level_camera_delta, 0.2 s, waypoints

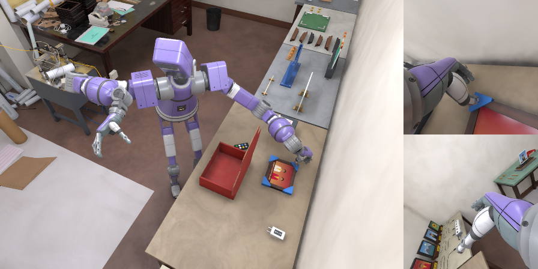R -330 815 607, 44 35 -83, -89 6 -45, 96, tips 15 -12 123, 21 106 124, 4 106 125, -13 107 122. L 559 1233 819, 0 100 0, -95 0 -32, 42, tips 15 -19 124, 24 -75 125, 6 -75 125, -10 -40 66. Base. Camera 1269, 0 77 64, 100 -1 0

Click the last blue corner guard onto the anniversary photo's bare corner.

R500501500500500500500 L496509500500500500501t500501500i500500500m500500500r500500500 B500500500
